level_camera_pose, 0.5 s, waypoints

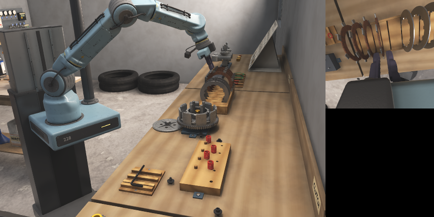R 203 304 1323, 36 93 -12, -31 0 -95, 14. Base. Camera 460, -2 35 94, 100 5 0
R551576581536593488469500405014 B500500500

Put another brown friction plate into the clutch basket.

R553583579536593488469500405014
